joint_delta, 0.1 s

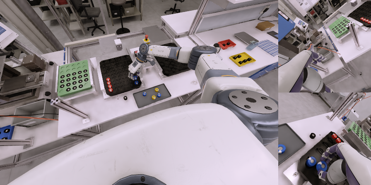R joints 64 40 -84 73 -68 64 98, 546 -178 942, 0 0 -100, -19 98 0, 22, tips 15 28 124, 24 65 125, 6 66 125, -10 43 56, -22 42 51. L joints 136 15 72 132 73 95 31, 163 495 1257, 0 0 -100, -100 0 0, 96, tips 15 12 123, 21 -106 124, 4 -106 125, -13 -107 122, -28 -104 102. Torso joints 845. Base. Head -23 62. Camera 110 -26 1537, 43 -19 -88, -39 -92 0

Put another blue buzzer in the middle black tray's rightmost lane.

R497499501495495483515485t502519494i498491497m499490497r500500500l501500500 L500500500500500500500500 B500500500 E501500
